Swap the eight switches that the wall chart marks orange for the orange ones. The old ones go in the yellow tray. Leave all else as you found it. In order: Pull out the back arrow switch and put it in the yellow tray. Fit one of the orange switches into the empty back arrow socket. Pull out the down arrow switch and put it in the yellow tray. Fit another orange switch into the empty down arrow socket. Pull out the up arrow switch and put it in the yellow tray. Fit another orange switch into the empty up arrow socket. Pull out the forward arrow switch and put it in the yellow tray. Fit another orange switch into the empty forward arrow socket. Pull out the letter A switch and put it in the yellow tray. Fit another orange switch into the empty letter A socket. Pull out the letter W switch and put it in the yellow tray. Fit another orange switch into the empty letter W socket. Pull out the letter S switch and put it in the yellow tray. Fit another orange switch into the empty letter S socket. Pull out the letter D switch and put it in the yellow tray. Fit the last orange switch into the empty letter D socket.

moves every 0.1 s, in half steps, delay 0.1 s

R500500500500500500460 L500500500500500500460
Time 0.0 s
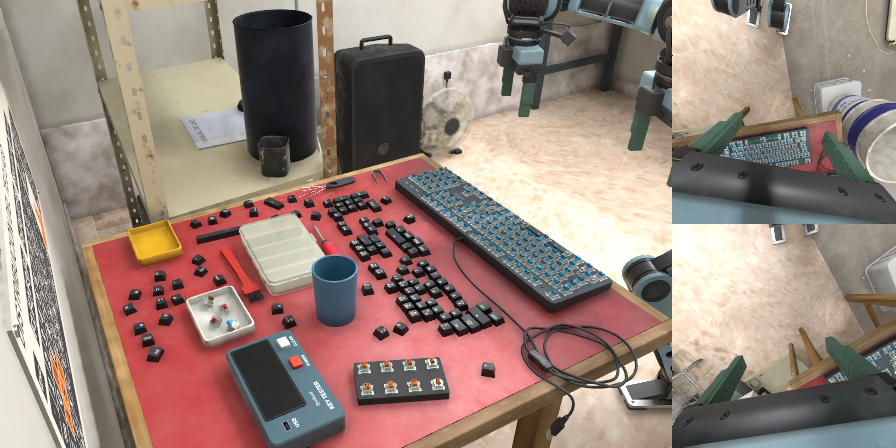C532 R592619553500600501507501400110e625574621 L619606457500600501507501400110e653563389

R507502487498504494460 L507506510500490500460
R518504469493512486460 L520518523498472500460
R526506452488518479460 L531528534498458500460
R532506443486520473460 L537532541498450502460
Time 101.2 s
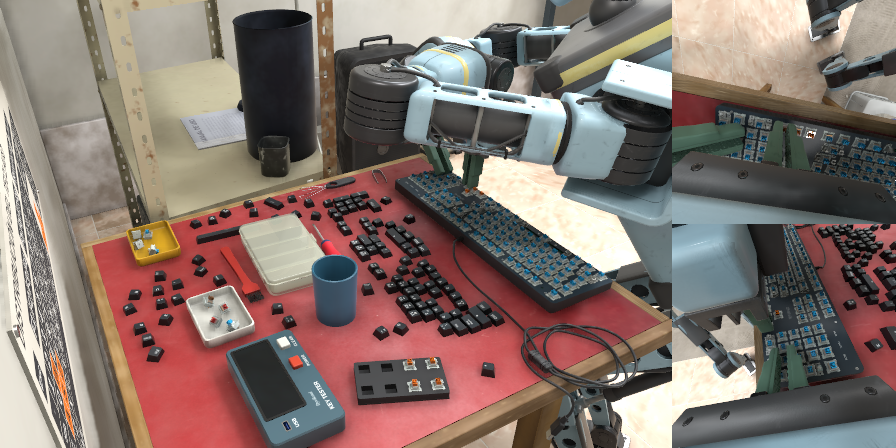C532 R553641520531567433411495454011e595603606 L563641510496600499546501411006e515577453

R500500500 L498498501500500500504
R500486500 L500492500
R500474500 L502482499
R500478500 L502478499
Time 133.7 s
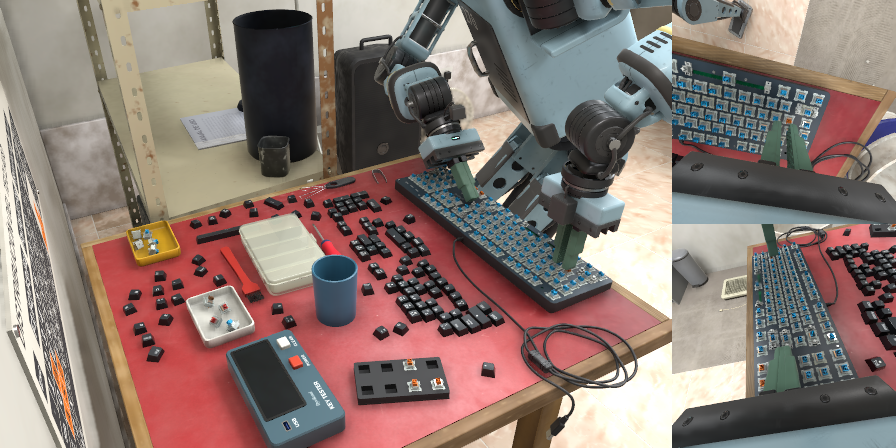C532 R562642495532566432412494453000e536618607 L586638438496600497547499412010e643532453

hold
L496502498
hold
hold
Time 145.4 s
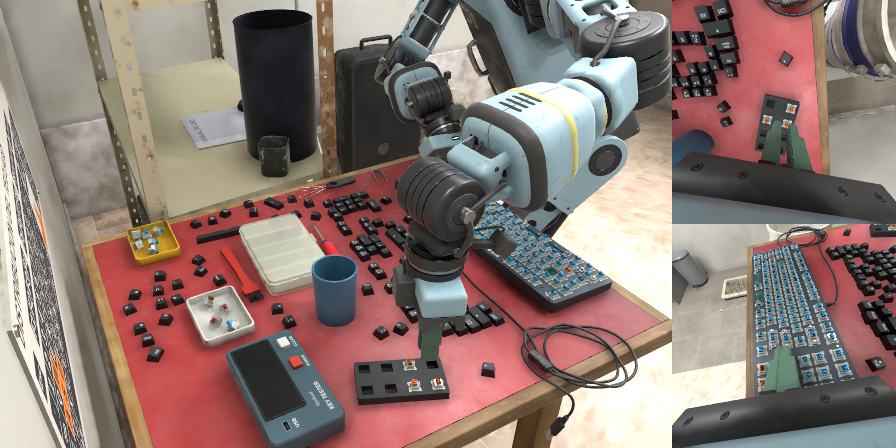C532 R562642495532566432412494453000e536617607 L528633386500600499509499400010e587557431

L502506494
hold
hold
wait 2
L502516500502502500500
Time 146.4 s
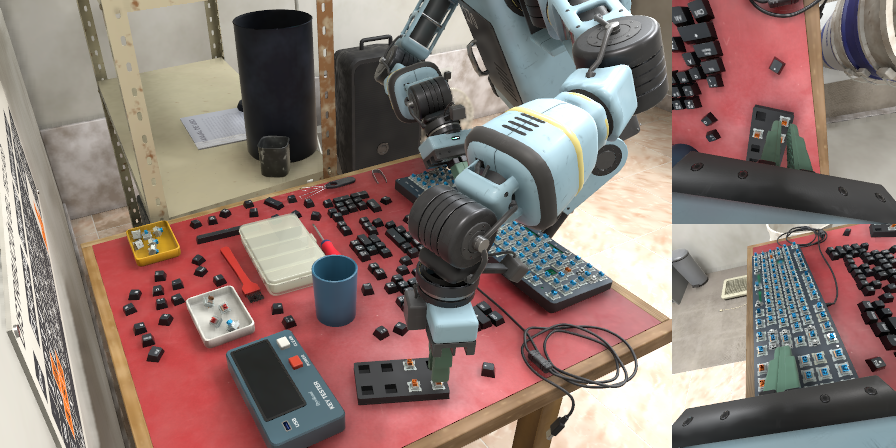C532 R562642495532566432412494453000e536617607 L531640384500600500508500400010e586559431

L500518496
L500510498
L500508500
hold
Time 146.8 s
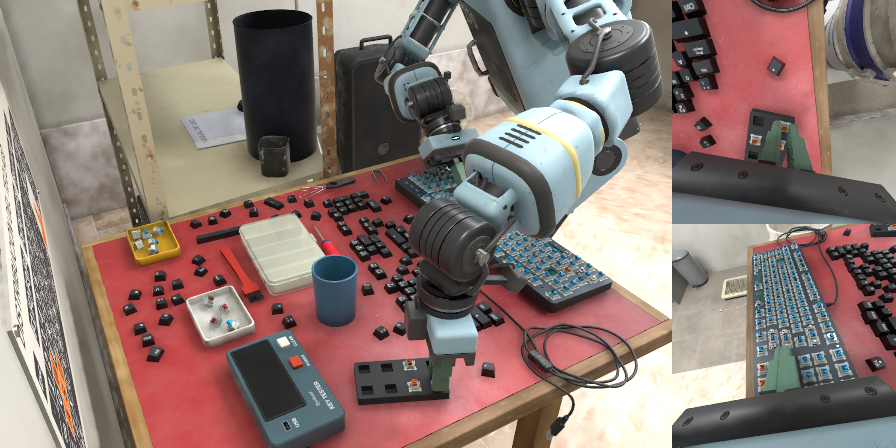C532 R562642495532566432412494453000e536617607 L531643384500600501508501400010e585560431

hold
L500506498500500498490
hold
hold
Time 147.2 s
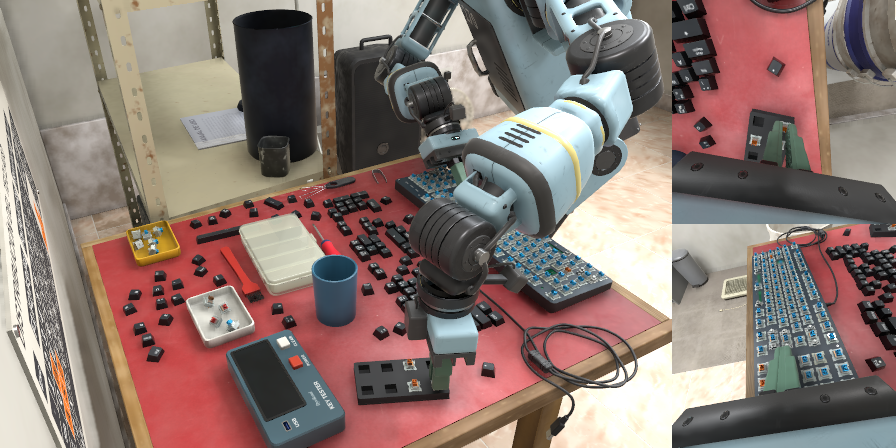C532 R562642495532566432412494453000e536617607 L531643384500600500508500400006e585560431

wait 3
L498498498
L498490498
L500480498
L502472500
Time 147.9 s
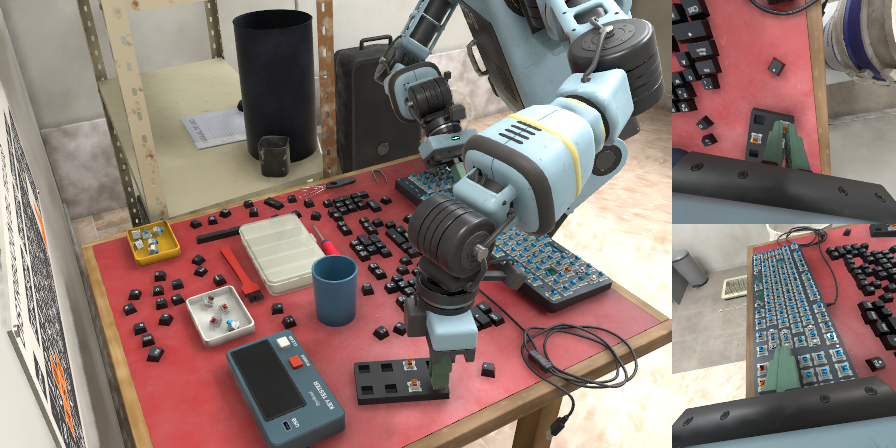C532 R562642495532566432412494453000e536617607 L531641384501600500508500400006e585560431

L513466511500496502500
L527466527502492504500
L546472546502488506500
L559482564502484506500
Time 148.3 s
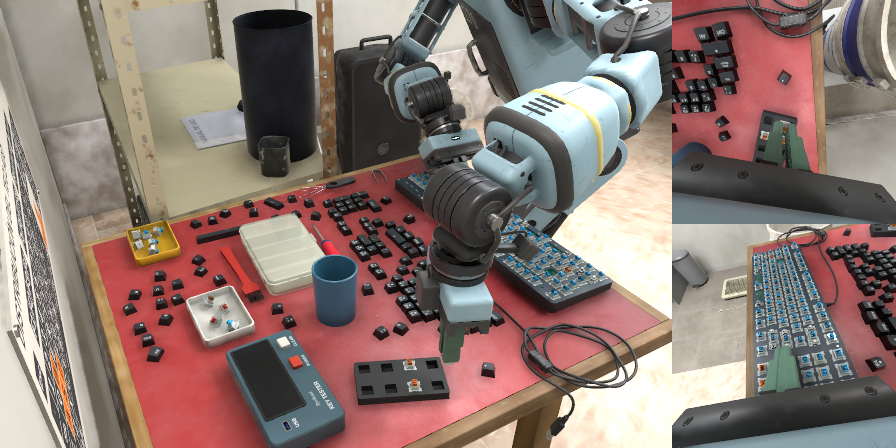C532 R562642495532566432412494453000e536617607 L535633389498600500512500401006e593555431

L565490571502484506500
L567494571502484506500
L569498571504484506500e585464528
L569500571504484504500e579466533
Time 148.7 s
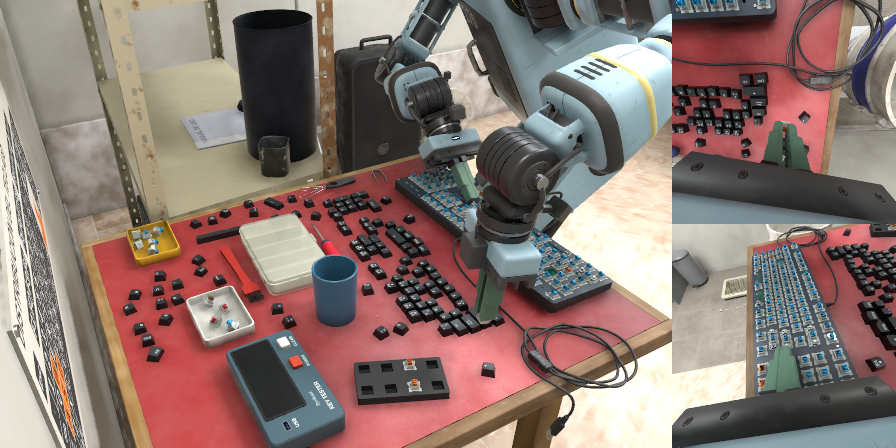C532 R562642495532566432412494453000e536617607 L548631402494600499522501402006e613544434

L567502571504486504500
L567502571502486506500
L565504571502484506500
L565504571504484506500
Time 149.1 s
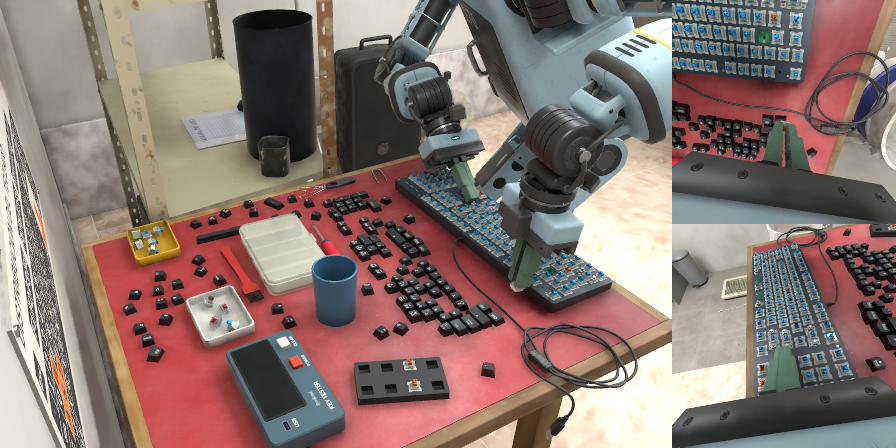C532 R562642495532566432412494453000e536617607 L565630420490599500534503406006e629536442

L565504569504486506500e560472549
L563506567504486506500e556476552
L552514556502490504500e538484538
L538524538502494500500e521492521
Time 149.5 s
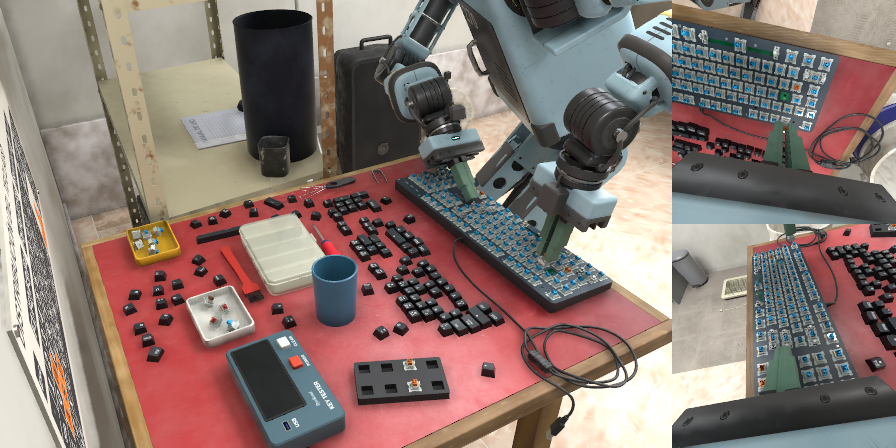C532 R562642495532566432412494453000e536617607 L579631435485599500544507411006e642529453

L517530517502498500500
L504530504
L498520498
L498512496
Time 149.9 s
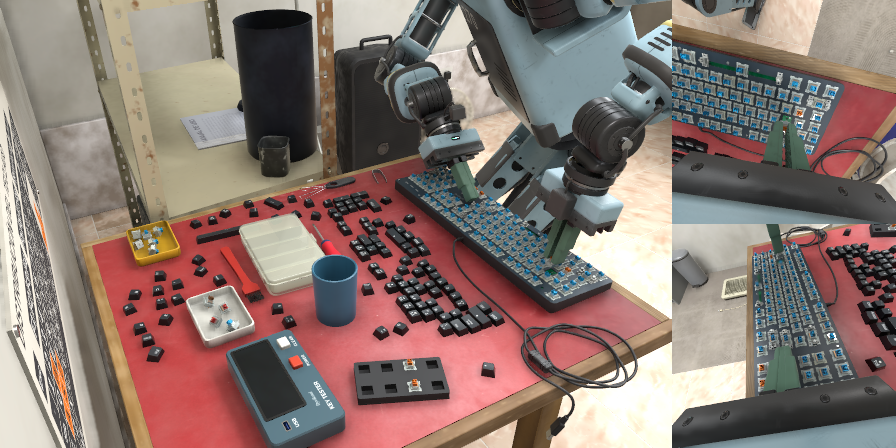C532 R562642495532566432412494453000e536617607 L583637439485599501545507411006e644529455

hold
hold
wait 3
L500506498
L500510498
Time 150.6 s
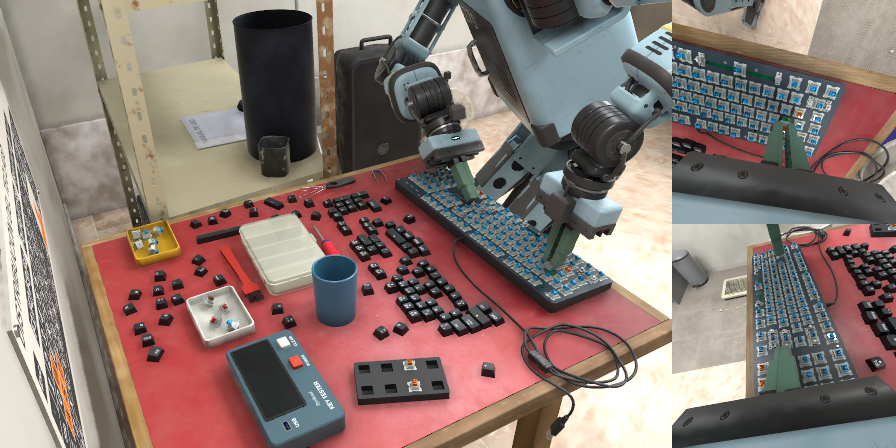C532 R562642495532566432412494453000e536617607 L583638439485599501545507411006e643530454

L500512498
L500510498
L502506496
L502502496498500498500
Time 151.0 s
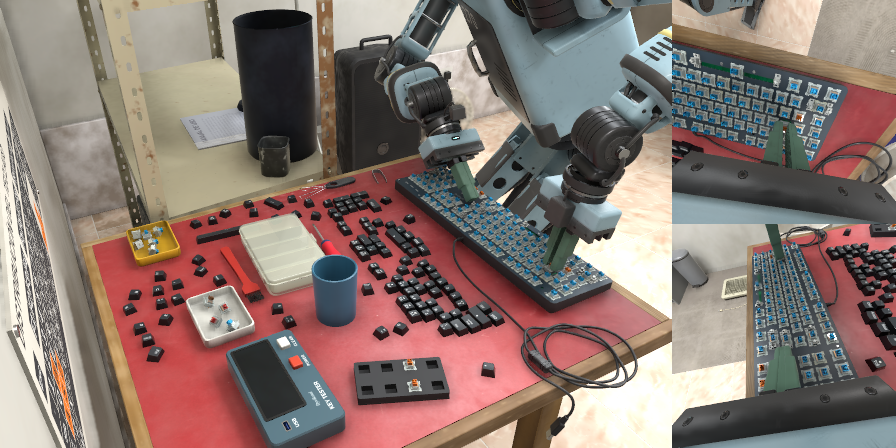C532 R562642495532566432412494453000e536617607 L583640439485599501545507411006e642530453

L504504498
L502504498500500496500
L502504498500498492500
L500504498497498486500
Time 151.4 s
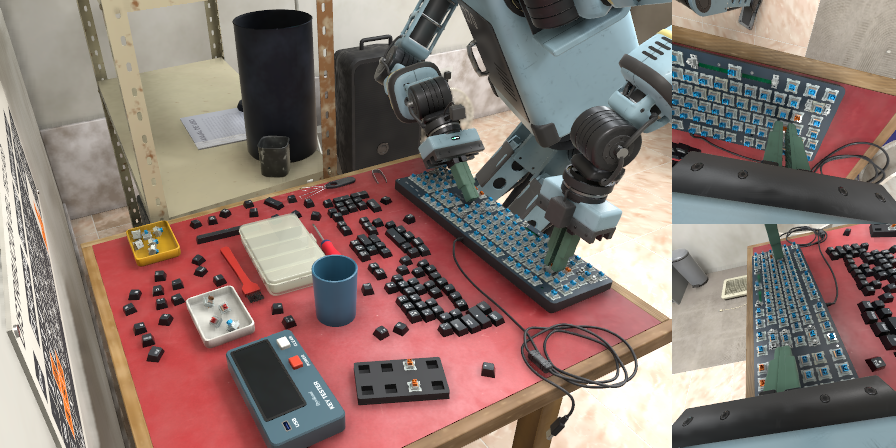C532 R562642495532566432412494453000e536617607 L583640439487599499545505411006e642530453

L498504498497500486500
L498504498497500488500
L498504498498500492500
hold
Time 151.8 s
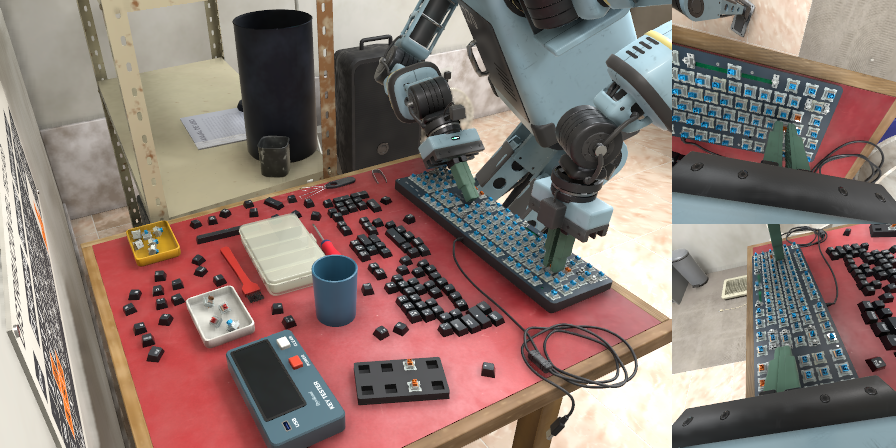C532 R562642495532566432412494453000e536617607 L583640439496600497546499411006e638531450

hold
hold
L500504498
L500510498
L500512498502500500500
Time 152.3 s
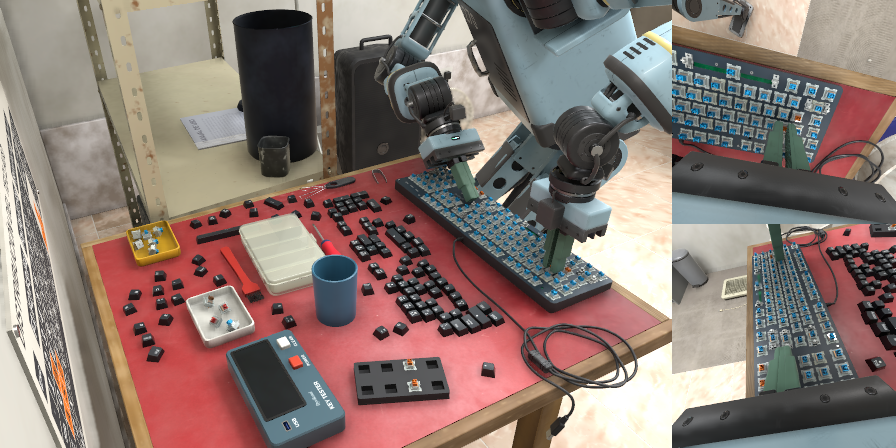C532 R562642495532566432412494453000e536617607 L583641439497600497546499411006e638531449

L498516498
hold
hold
L500506498e502506500
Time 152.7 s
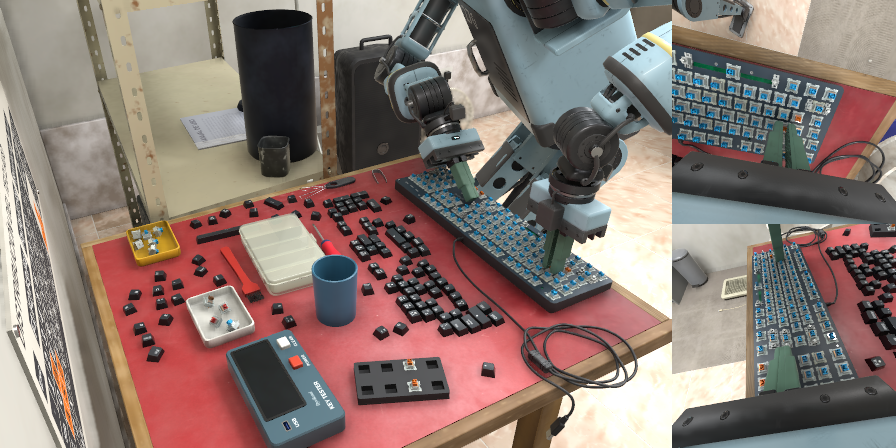C532 R562642495532566432412494453000e536617607 L583641439497600497546499411006e637531449

L500500498e508502504
L500498498
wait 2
L500502498
hold
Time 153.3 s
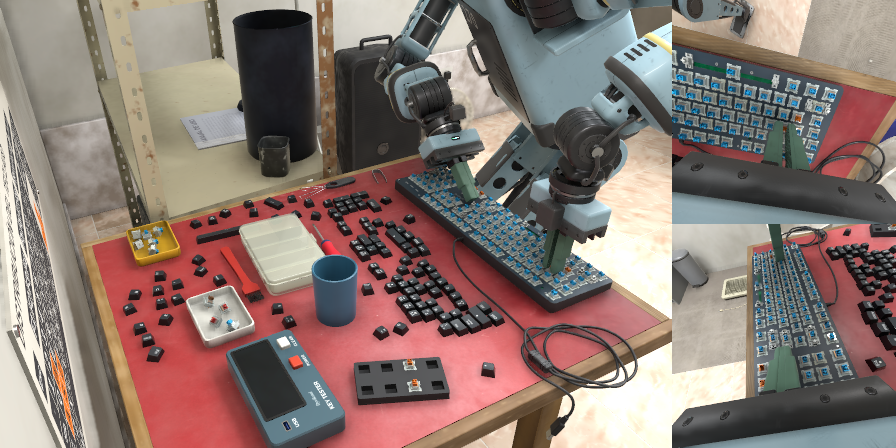C532 R562642495532566432412494453000e536617607 L583641439497600497546499411006e638531449

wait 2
L500502498500500500510
L500502498500500500504
L498498498
L500490498
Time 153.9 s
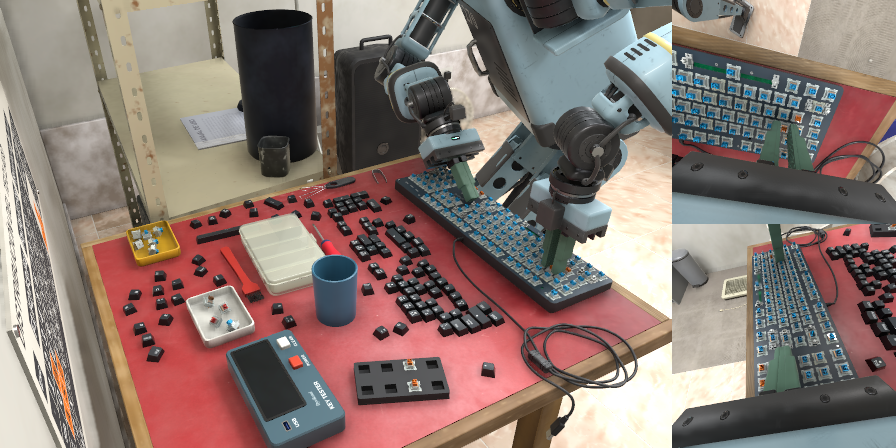C532 R562642495532566432412494453000e536617607 L583641439497600497546499411010e638531449

L502486500
L508490506
L513498511
L515504513
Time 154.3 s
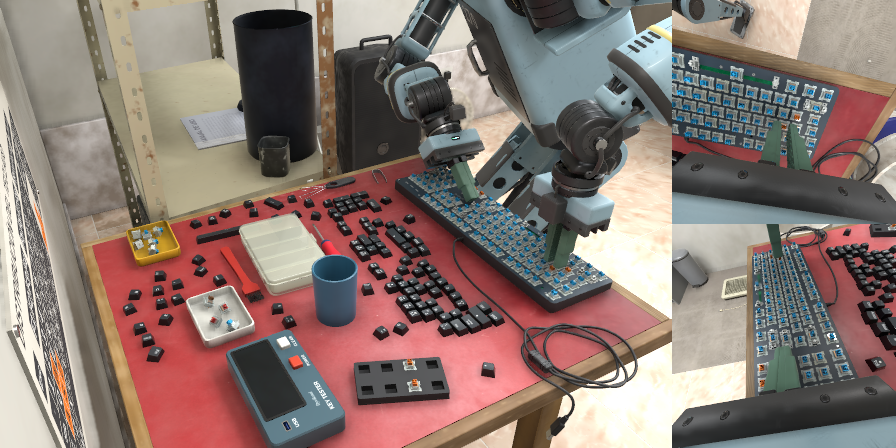C532 R562642495532566432412494453000e536617607 L584638440497600497546499411010e640529451

L510506510
hold
L500502500
hold
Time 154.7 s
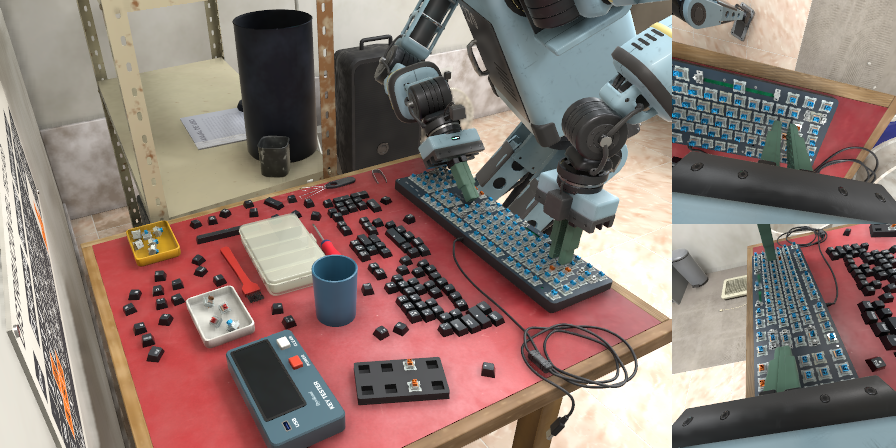C532 R562642495532566432412494453000e536617607 L587639442497600497546499411010e641529452

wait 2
L500506498
L500510496
L500512496500498500500
L498512498
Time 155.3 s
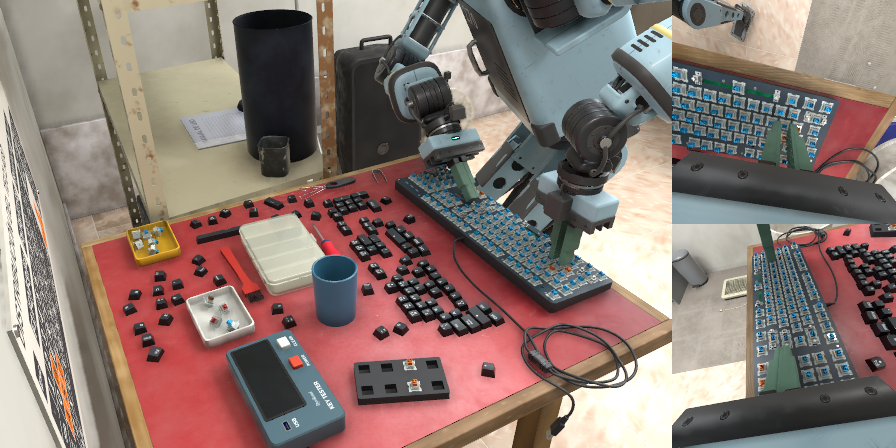C532 R562642495532566432412494453000e536617607 L587639442497600497546499411010e640529452

L498508498
L500506498
hold
L498502498500500500490
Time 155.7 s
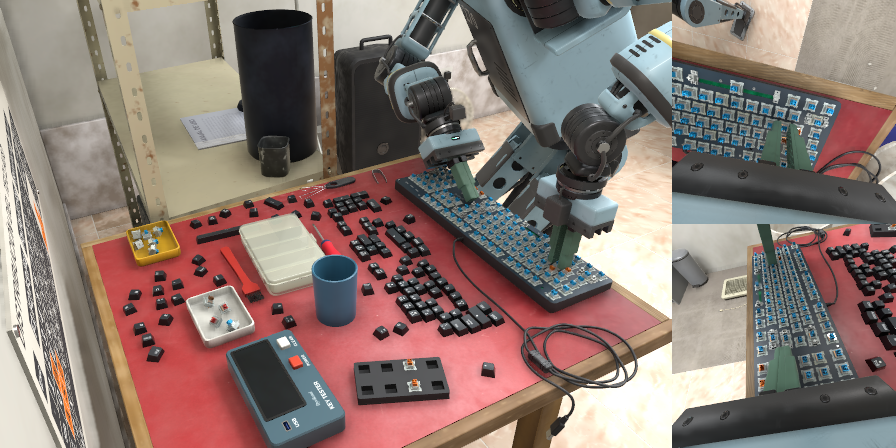C532 R562642495532566432412494453000e536617607 L587641442497600497547499412010e640530451

hold
hold
hold
hold
